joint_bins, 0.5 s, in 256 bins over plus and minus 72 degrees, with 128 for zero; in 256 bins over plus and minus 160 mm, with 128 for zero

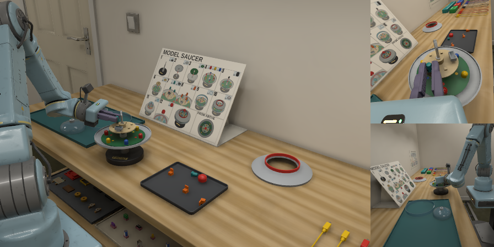R joints -64 38 -19 119 -92 94 -55, 439 172 130, 50 -85 -17, -86 -50 0, 11. Torso joints 430. Base. Camera -133 -666 552, 67 62 -41, 68 -74 0

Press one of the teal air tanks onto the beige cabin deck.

128 128 128 130 126 126 131 0 128 128 128 128
